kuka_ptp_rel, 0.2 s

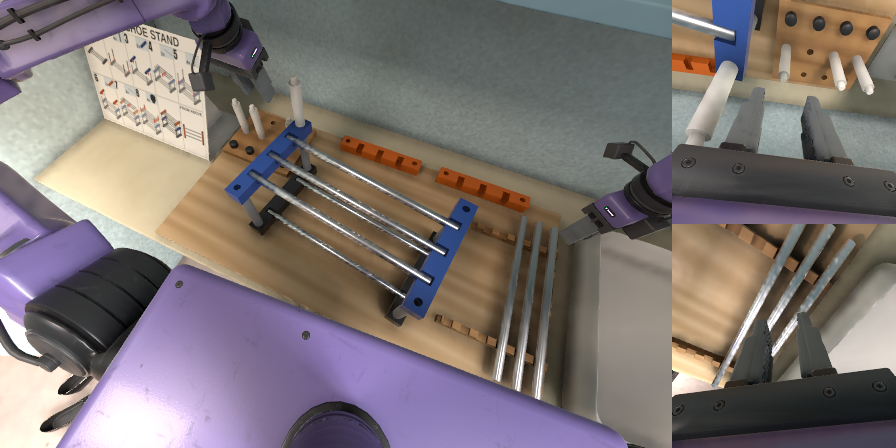R joints 151 57 21 111 90 83 -29, 459 -341 175, 0 0 -100, 59 -81 0, 27. L joints 150 69 43 113 -50 -92 57, 498 329 280, 31 -4 -95, 13 99 0, 38. Torso joints 739. Base. Head 20 64. Camera 107 23 634, 41 15 -90, 34 -94 0

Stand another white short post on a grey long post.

R: PTP_REL {A1 0.15, A2 0.03, A3 -0.04, A4 0.13, A5 -0.04, A6 0.06, A7 0.07}
L: PTP_REL {A1 -7.37, A2 -6.72, A3 -0.99, A4 -7.21, A5 1.63, A6 4.31, A7 -3.91}
